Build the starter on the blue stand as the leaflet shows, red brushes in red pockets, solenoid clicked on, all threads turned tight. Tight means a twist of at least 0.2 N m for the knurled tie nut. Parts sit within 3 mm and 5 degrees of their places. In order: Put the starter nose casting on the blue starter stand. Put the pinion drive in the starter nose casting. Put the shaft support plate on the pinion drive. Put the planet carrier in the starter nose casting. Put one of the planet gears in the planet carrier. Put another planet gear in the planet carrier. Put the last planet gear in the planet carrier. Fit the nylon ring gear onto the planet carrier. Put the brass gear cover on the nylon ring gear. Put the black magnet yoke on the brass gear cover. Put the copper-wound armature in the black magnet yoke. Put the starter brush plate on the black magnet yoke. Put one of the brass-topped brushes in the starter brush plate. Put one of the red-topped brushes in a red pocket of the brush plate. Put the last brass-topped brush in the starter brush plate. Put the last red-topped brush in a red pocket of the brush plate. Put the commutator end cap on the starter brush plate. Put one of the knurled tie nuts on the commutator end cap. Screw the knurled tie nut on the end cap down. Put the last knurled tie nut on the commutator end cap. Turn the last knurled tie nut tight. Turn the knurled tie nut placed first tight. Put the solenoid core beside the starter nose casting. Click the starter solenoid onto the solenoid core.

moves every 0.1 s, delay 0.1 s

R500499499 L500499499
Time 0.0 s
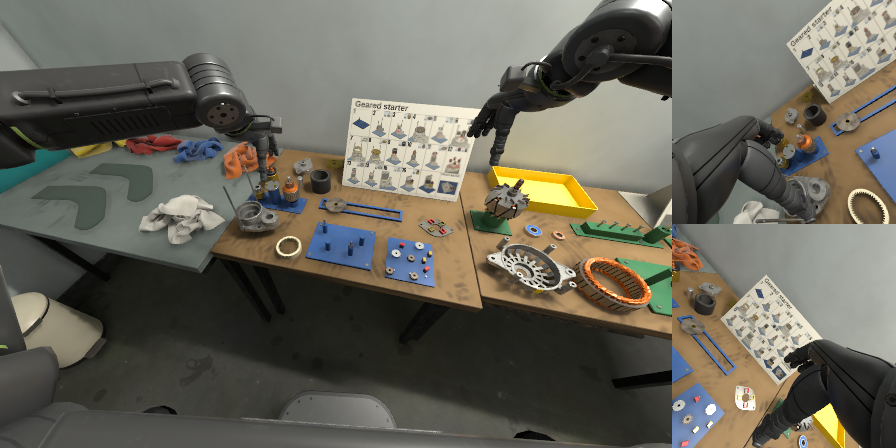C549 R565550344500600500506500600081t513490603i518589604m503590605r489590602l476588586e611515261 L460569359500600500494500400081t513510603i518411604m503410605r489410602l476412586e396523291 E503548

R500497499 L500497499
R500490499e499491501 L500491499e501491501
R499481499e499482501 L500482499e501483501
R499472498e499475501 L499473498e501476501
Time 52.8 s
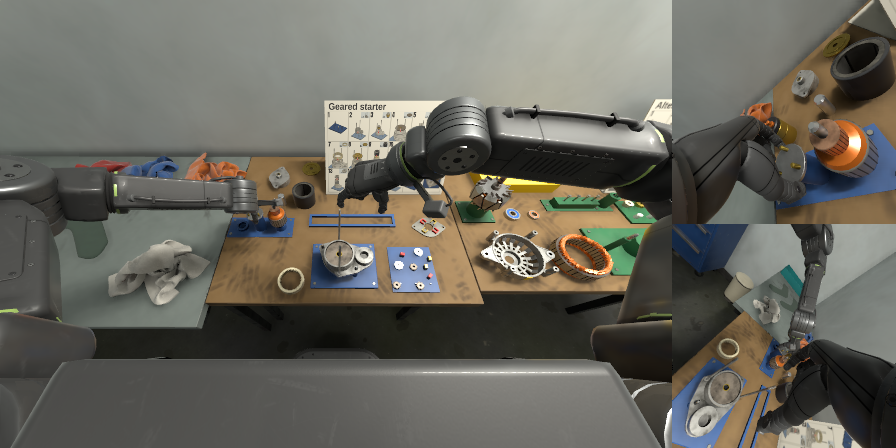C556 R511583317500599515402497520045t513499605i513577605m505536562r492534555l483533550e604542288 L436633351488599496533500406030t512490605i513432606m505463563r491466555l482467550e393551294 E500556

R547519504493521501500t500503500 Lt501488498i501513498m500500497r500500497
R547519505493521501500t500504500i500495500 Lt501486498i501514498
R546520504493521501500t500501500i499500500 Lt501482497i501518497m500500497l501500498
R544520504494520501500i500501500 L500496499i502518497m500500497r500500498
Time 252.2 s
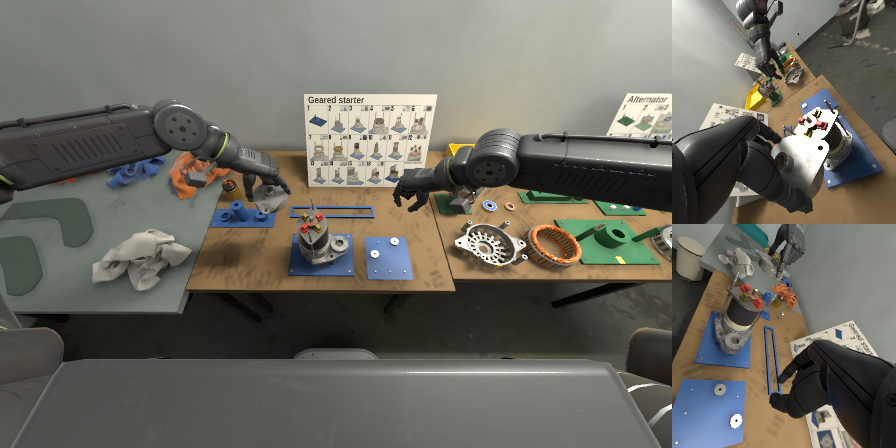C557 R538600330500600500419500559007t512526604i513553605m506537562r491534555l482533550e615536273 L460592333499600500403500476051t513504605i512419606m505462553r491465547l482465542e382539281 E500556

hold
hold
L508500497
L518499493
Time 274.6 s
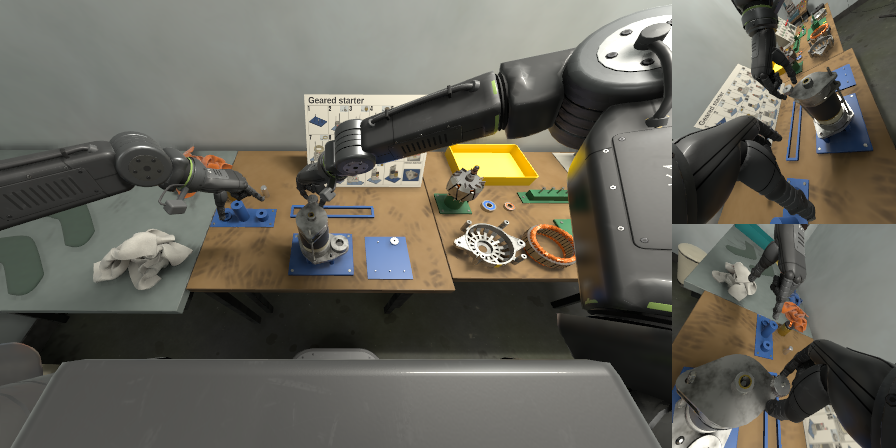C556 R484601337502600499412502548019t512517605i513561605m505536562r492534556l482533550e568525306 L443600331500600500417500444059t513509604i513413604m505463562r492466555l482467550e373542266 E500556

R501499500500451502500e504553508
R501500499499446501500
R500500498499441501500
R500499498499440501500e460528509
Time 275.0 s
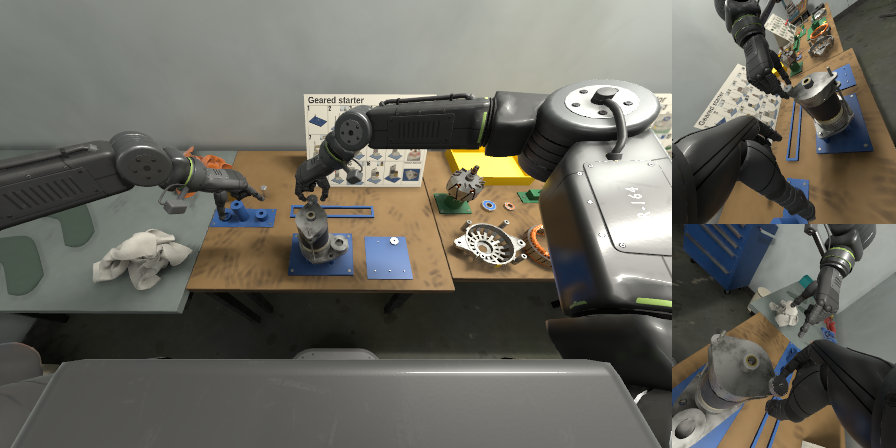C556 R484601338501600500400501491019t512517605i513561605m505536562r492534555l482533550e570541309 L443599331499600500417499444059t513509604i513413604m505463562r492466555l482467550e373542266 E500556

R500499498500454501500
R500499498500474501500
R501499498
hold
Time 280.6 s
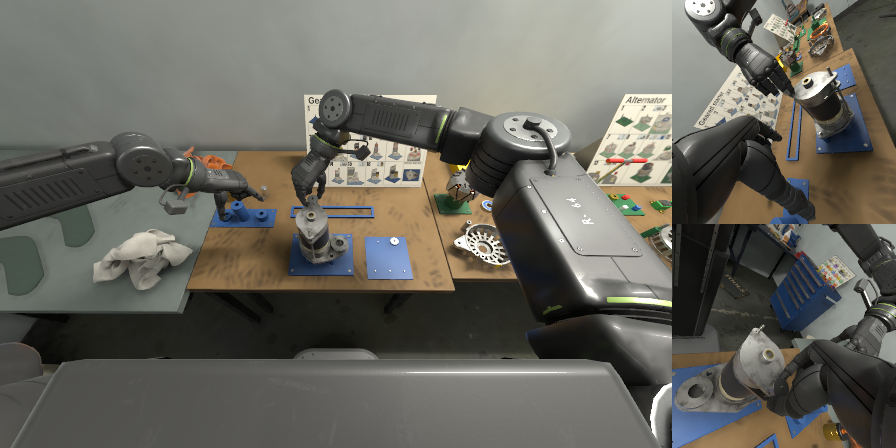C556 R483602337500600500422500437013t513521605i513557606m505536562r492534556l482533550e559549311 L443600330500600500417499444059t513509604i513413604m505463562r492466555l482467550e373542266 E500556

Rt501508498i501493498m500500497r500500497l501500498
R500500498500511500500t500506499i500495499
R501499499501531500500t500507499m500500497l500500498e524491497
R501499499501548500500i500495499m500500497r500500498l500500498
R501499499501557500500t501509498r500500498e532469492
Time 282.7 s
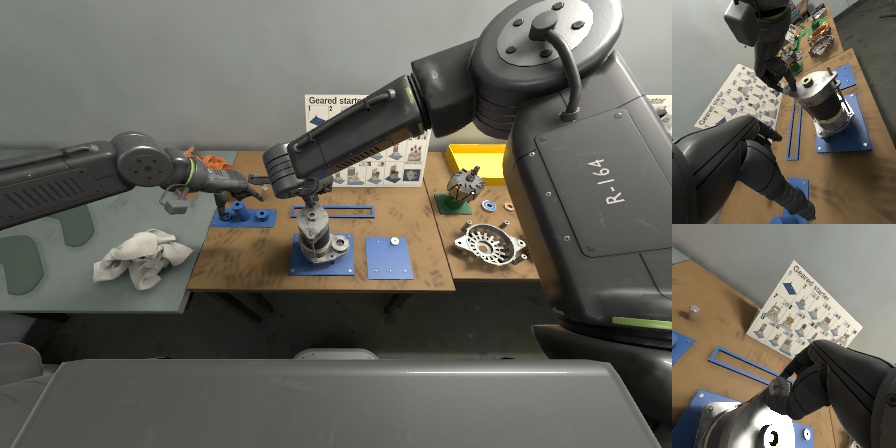C556 R484602338500600499532501595012t513522604i513556605m505538553r491536547l482535543e544521308 L443600331500600500417500444059t513509604i513413604m505463562r492466555l482467550e374542266 E500556

Rt500509498i501493499
R501499499500500500500t500511498i501491498
hold
Rr500501500
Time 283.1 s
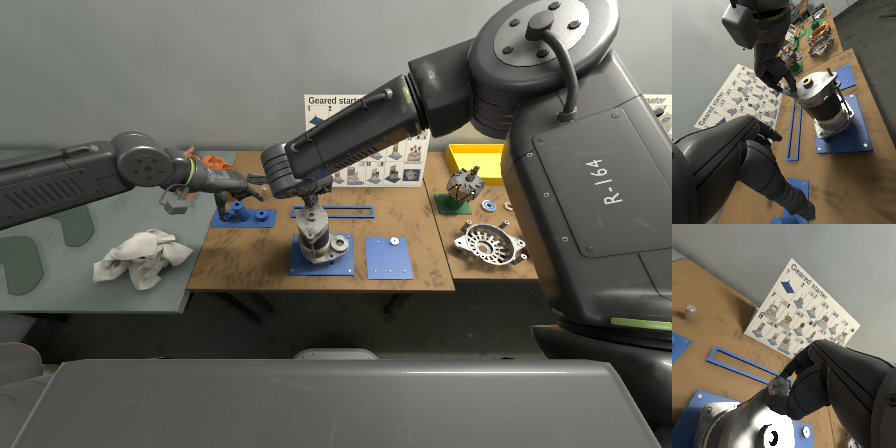C556 R484602338500600499533500594012t513522604i513556605m505538553r491536547l482535543e543521307 L443600331500600500417500444059t513509604i513413604m505463562r492466555l482467550e374542266 E500556

hold
Rt500508498i501493498
Rt500503499i500497499r500499500
Rt500499500i500501500r500499500e497496498
Rt500499500i500501500
Rt500498500i500502500
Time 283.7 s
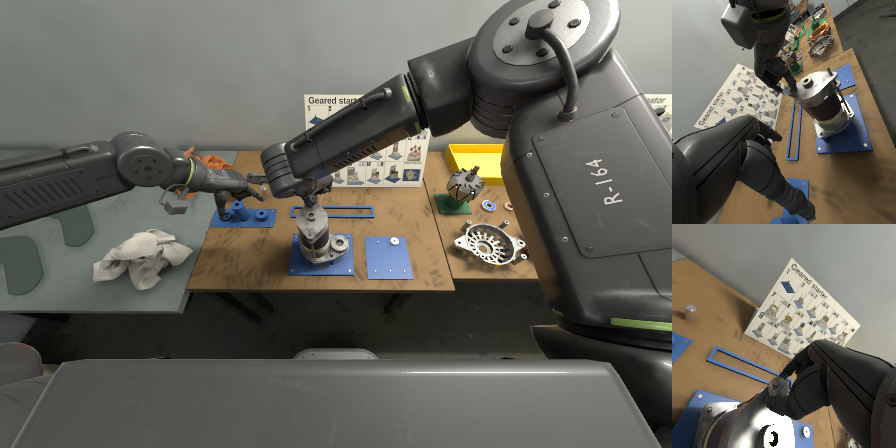C556 R484602338500600499533501594014t513521605i513557605m505538553r491535547l482535543e542521307 L443600331500600500417499444059t513509604i513413604m505463562r492466555l482467550e373542266 E500556

Rt500498500i500503500
Rt500496500i500504500
Ri500502500m500499502r500500501l500500501
Rt500498500i500501500m500499506r500499503l500499503
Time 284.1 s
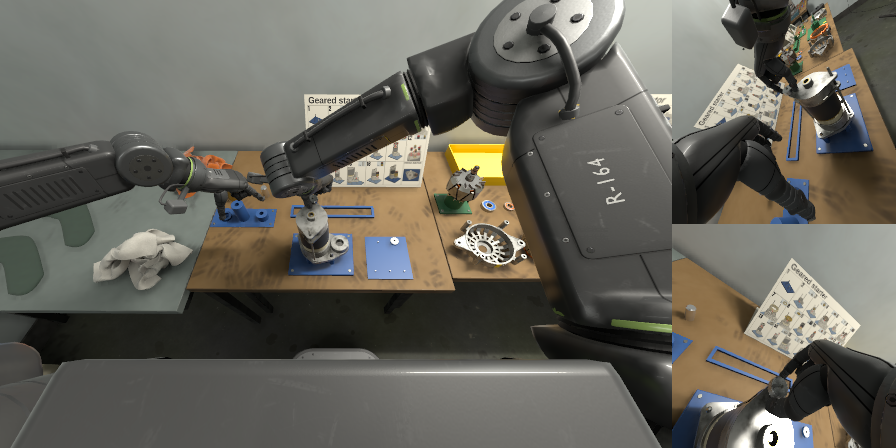C556 R484601338500600499533501594019t513518605i513560605m505538553r491535547l482535543e542520307 L443600331500600500417500444059t513509604i513413604m505463562r492466555l482467550e373542266 E500556

Rm500499507l500499502
R501500499500498500500t499501500i499500500m500499506r500499505l501498504
R501500499500482500500m500500504l500500503
R501500499500462500500r500500504
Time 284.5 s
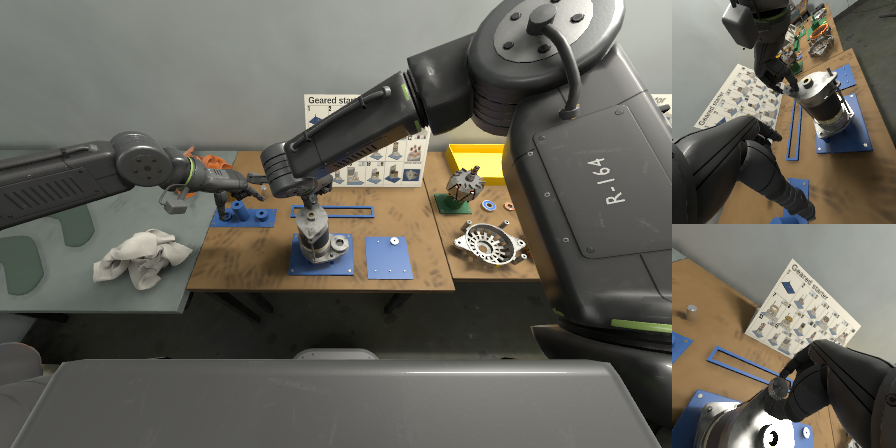C556 R484602338500600499531501595019t513517605i513561605m505536560r492534552l482533547e542520307 L443600331500600500417500444059t513509604i513413604m505463562r492466555l482467550e373542266 E500556

R501499498500447501500r500500502l500500501e553517506
R502499498500441501500m500501501r500500502l500500501e561526506
R502499499500440501500
R502499499500440501500m500500501
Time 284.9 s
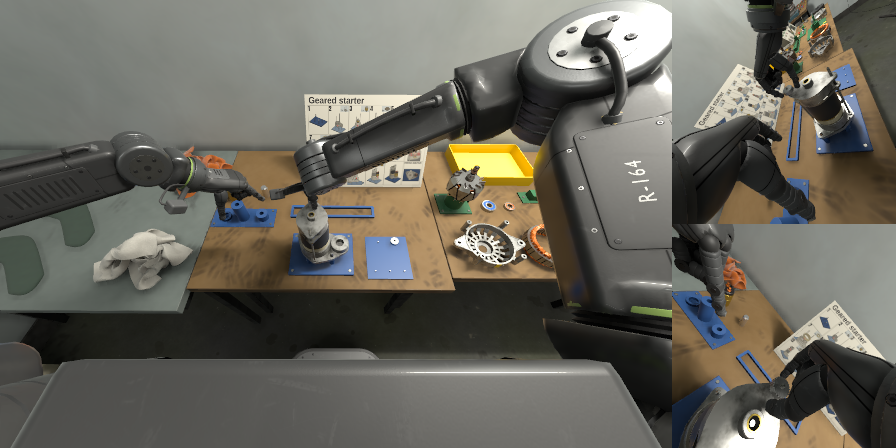C556 R483602338501600499470502595019t512518605i512561605m505536562r492534555l482534549e556524308 L443600331500600500417500444059t513509604i513413604m505463562r492466555l482467550e373542266 E500556

R501500498500443501500l501500501
R500499498500447501500
R500498500500451502500e510506499
R500498501500453502500l500499501
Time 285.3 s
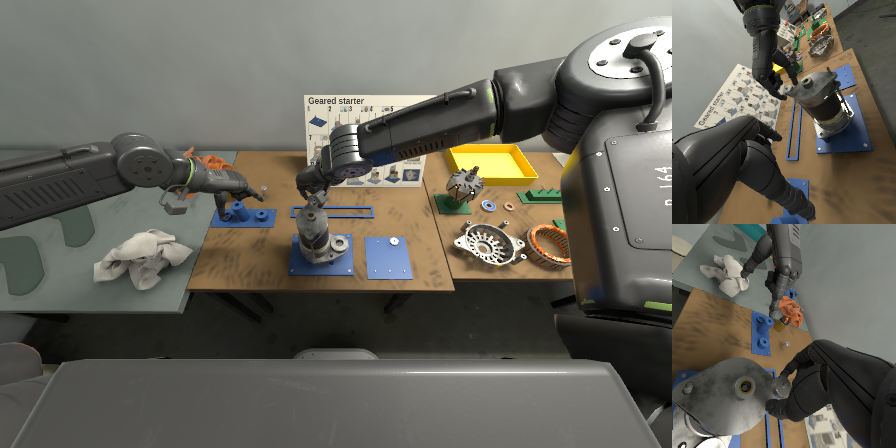C556 R483602337503600499416503554019t512518605i512561605m505536562r492534555l482534550e568526307 L443600331500600500417500444059t513509604i513413604m505463562r492466555l482467550e373542266 E500556

R500498500500453502500
R501499499500450502500
R502499498499445502500e489547508
R502499498499441501500
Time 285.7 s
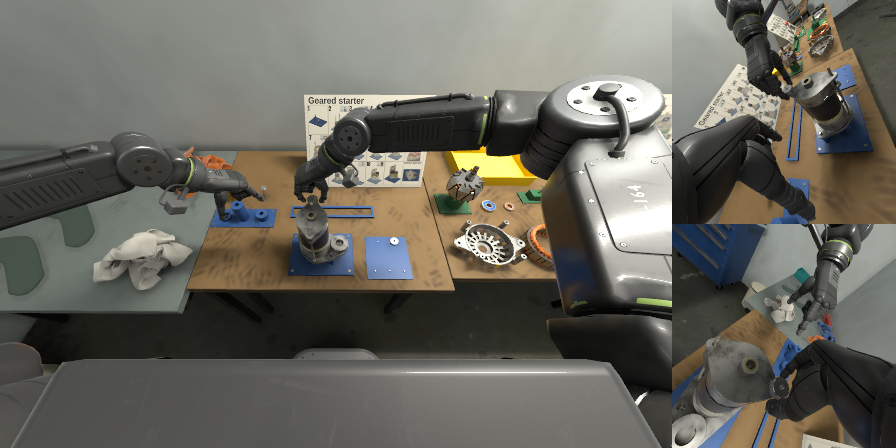C556 R483602338502600500400502499018t512518605i512561605m505536562r492534555l482533550e571538308 L443600331500600500417499444059t513509604i513413604m505463562r492466555l482467550e373542266 E500556

R500499498500441501500
R500499498500456501500
R500499498500476501500
hold
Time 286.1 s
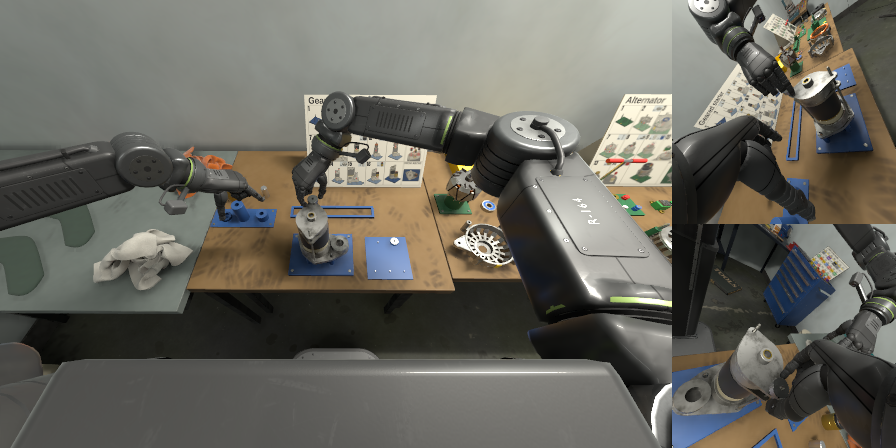C556 R483602337500600500420500440018t512518605i512561605m505536562r492534555l482533550e561549311 L443600330500600500417500444059t513509604i513413604m505463562r492466555l482467550e373542266 E500556

R502500498
hold
hold
hold
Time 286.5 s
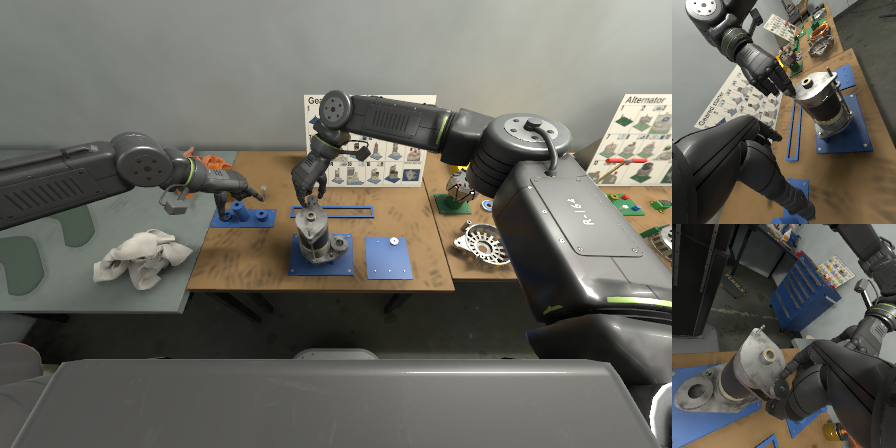C556 R483602337500600500422500437018t512518605i512561605m505536562r492534555l482533550e559550311 L443600330499600500417499444059t513509604i513413604m505463562r492466555l482467550e373542266 E500556

hold
R500500499
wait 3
Rt500506500i500495500
hold
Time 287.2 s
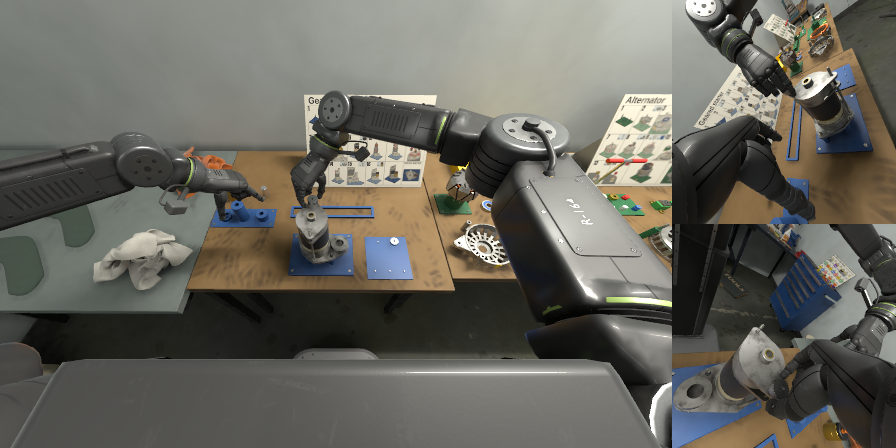C556 R483602337500600500422500437018t512518605i512561605m505536562r492534555l482533550e559550311 L443600330500600500417500444059t513509604i513413604m505463562r492466555l482467550e373542266 E500556

Rt500506500i500495500
Rt500504499
Rt501508498i501494499m500500499r500500499l500500499
Rt502513496i502490497m500500497r500500497l501500498
R501499499500507500500t502515496i502488496
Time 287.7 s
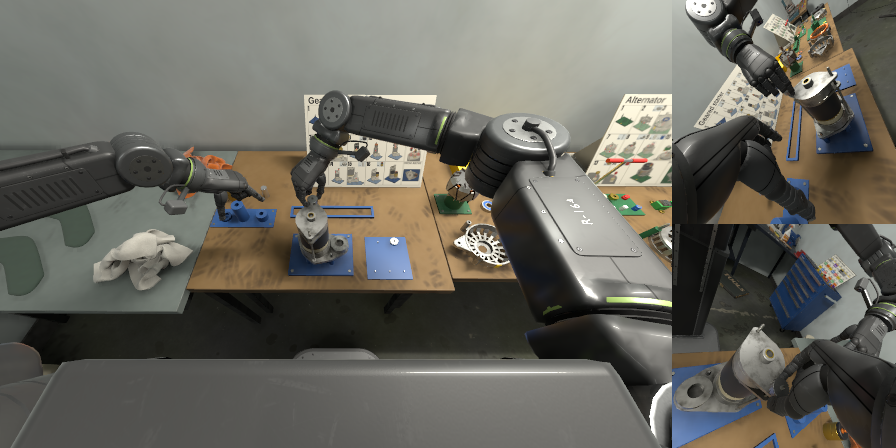C556 R483602337500600500422500437012t512521605i513556605m505536562r492534555l482533550e559550311 L443600330500600500417499444059t513509604i513413604m505463562r492466555l482467550e373542266 E500556

R501499499500526500500t502516496i502487496m500500497l501500498e519491498
R501499499500545500500t501516496m500500497r500500498l501500498
R501499499500556500500i501488497r500500498
R501499499500558501500m500500497r500500498l500500498e523461492
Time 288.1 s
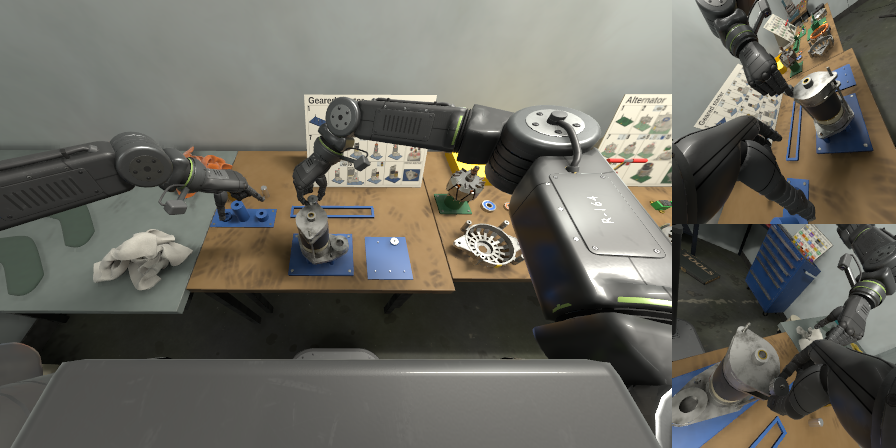C556 R483602338502600500405502468011t512522605i514555605m505536558r492534552l483533547e565547310 L443600330500600500417500444059t513509604i513413604m505463562r492466555l482467550e373542266 E500556

R501499499500554501500
R501499500500549502500t503515496m500500497r500500498l500500498
R501499499500546501500e484450492
R501499498500544501500e488477497
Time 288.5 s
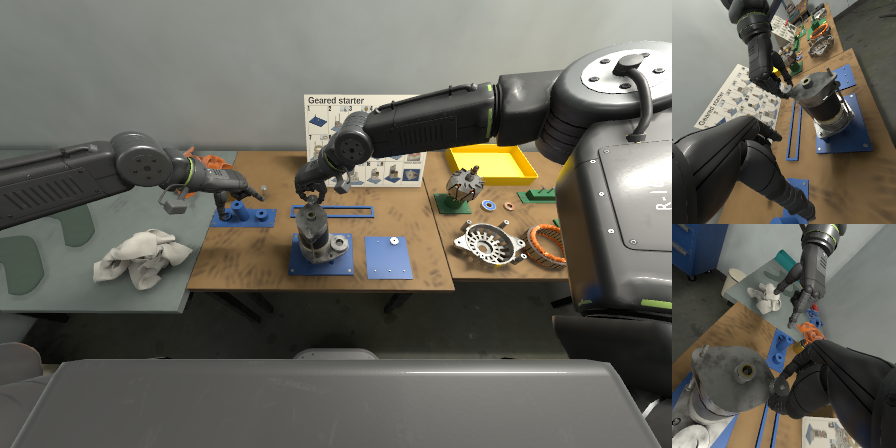C556 R483602338501600500405501532011t512522605i513555605m505536555r492534550l482533545e569530308 L443600331500600500417500444059t513509604i513413604m505463562r492466555l482467550e373542266 E500556

R501499499500544501500i502487496m500501499r500501498l500501499
R501499500501549501500
R501499500501555501500t503513496i502488496m500501499l500501499
R501499500501559500500e469507507
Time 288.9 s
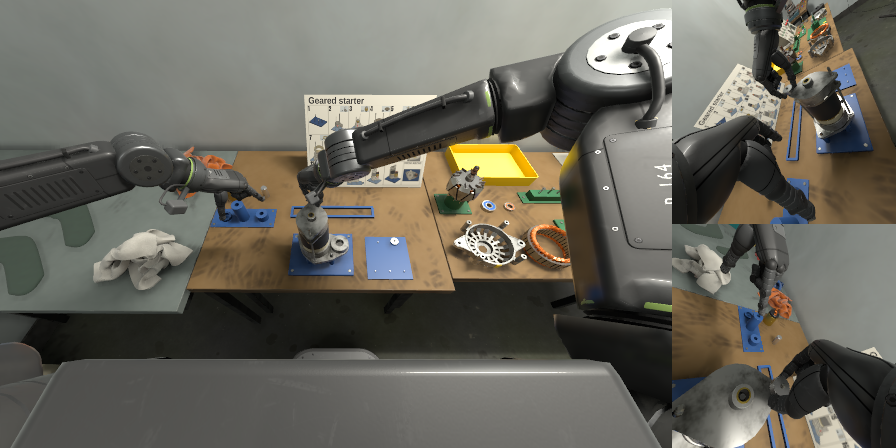C556 R483602338501600499437501578011t512523605i513556605m505537553r492534548l482534544e566525307 L443600331500600500417499444059t513509604i513413604m505463562r492466555l482467550e373542266 E500556

R501499500501560500500e458500505
R501499500501561500500t502514496i502486496r500501499l500501499e447491501
R501498499501559499500e443484496
R502498499500543499500
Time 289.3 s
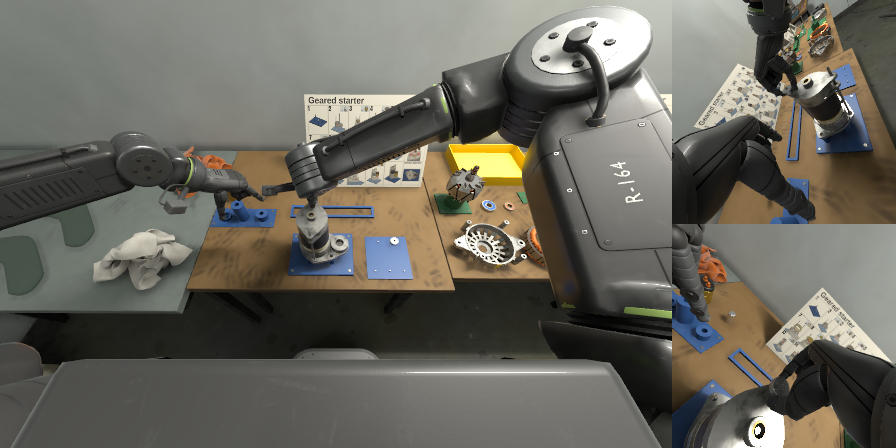C556 R483602338499600499505501600012t513522604i514555605m505538553r492535547l482534543e554525309 L443600331500600500417499444059t513509604i513413604m505463562r492466555l482467550e373542266 E500556

R502498499500523499500e475493496
hold
hold
hold
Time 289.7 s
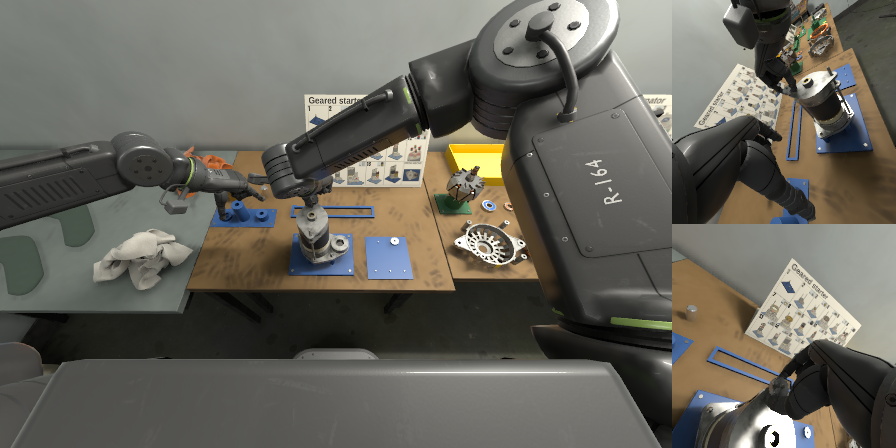C556 R484602338500600499533501595012t513522605i514555605m505538553r492535547l482535543e543521307 L443600331500600500417499444059t513509604i513413604m505463562r492466555l482467550e374542266 E500556

R501499499t502512497i501490497
Rt500505499i500496499
Rt500499500i500501500
Rt500499500i500501500
Rt500498500i500502500
Rt500498500i500502500
Rt500497500i500503500
Rm500500501r500500501l500500501
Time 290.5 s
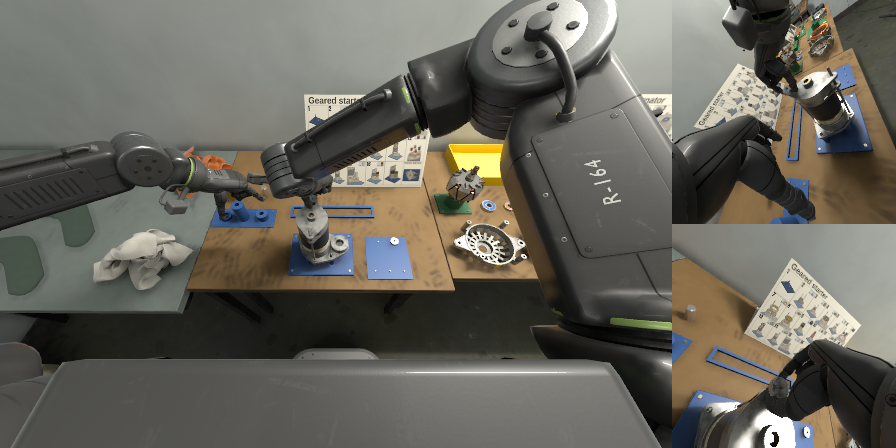C556 R484602338500600499533501594016t512519605i514558605m505538553r492535547l482535543e542521307 L443600331500600500417500444059t513509604i513413604m505463562r492466555l482467550e373542266 E500556

Rm500499505r500500503l500500502
Ri499501500m500498506r500499503l500499502
R501500499500498500500i499501500m500499506r500499506l501498505
R501500499500481500500m500500505l500499503
R501499499500462500500
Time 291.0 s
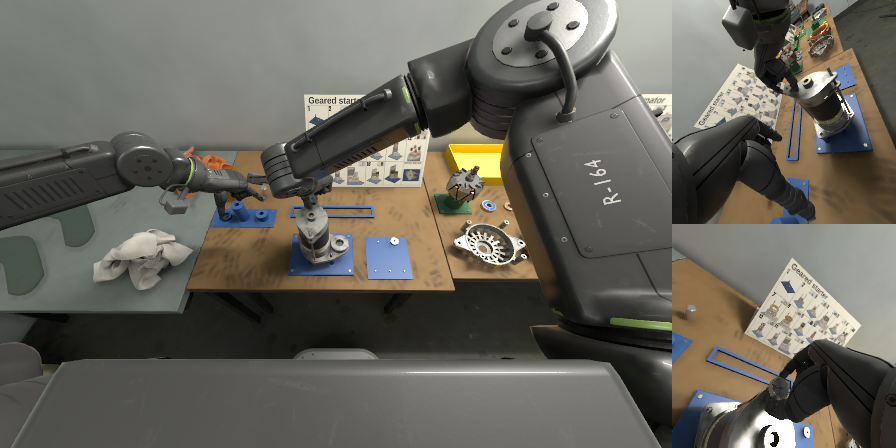C556 R484602338500600499532501595018t512517605i513560605m505536559r492534551l482534545e543521307 L443600331500600500417500444059t513509604i513413604m505463562r492466555l482467550e373542266 E500556

R501499498500447500500l500500501e550512504
R501499498500442501500r500500502l501499502e557522504
R501500498500440501500m500500501
R501499499500440501500
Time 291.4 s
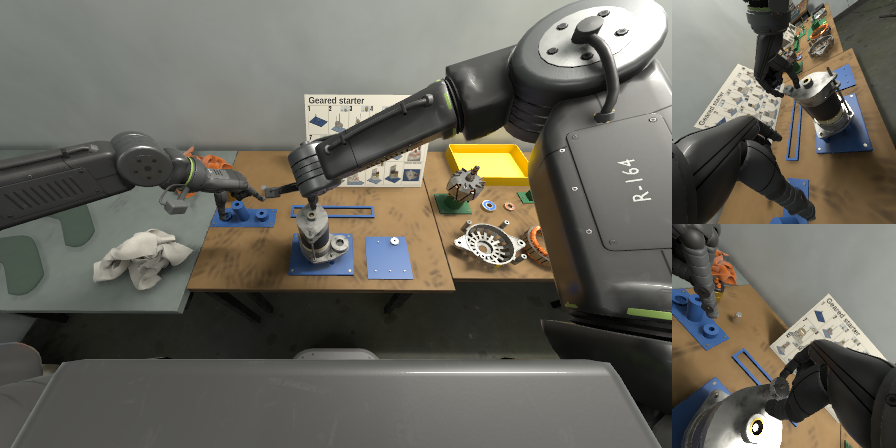C556 R483602338501600499479501598019t512517605i513561605m505536562r492534554l482533548e557524308 L443600331500600500417500444059t513509604i513413604m505463562r492466555l482467550e373542266 E500556

R501499499500443501500l500500501e525498495
R501498499500447501500
R500498499500451502500t500501500
R500498500501453502500
